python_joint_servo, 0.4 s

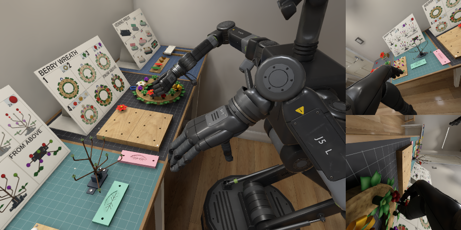R joints 98 76 -107 121 39 -20 -18, 532 -271 54, 78 -17 -61, 22 98 1, 1, tips 15 36 124, 16 60 125, 7 45 64, -10 41 58, -22 41 52. L joints 101 77 -50 122 87 -100 42, 401 337 271, 0 0 -100, -100 0 0, 96, tips 15 12 123, 21 -106 124, 4 -106 125, -13 -107 122, -28 -104 102. Torso joints 197. Base. Camera 480 663 633, -4 -80 -61, -100 4 2
right.servo_j([1.717, 1.327, -1.873, 2.105, 0.685, -0.342, -0.309])
right.gripper.move(0.001)
right.move_thumb(0.015, 0.036, 0.124)
right.move_index(0.016, 0.060, 0.125)
right.move_middle(0.007, 0.045, 0.064)
right.move_ring(-0.010, 0.041, 0.058)
right.move_little(-0.022, 0.041, 0.052)
left.servo_j([1.762, 1.341, -0.869, 2.133, 1.524, -1.739, 0.742])
left.gripper.move(0.096)
left.move_thumb(0.015, 0.012, 0.123)
left.move_index(0.021, -0.106, 0.124)
left.move_middle(0.004, -0.106, 0.125)
left.move_ring(-0.013, -0.107, 0.122)
left.move_little(-0.028, -0.104, 0.102)
torso.move(0.197)
base.move(0.000, 0.000, 0.000)

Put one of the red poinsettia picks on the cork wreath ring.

right.servo_j([1.687, 1.326, -1.857, 2.101, 0.643, -0.340, -0.280])
right.gripper.move(0.000)
right.move_thumb(0.016, 0.042, 0.123)
right.move_index(0.017, 0.053, 0.124)
right.move_ring(-0.011, 0.041, 0.058)
right.move_little(-0.021, 0.040, 0.052)
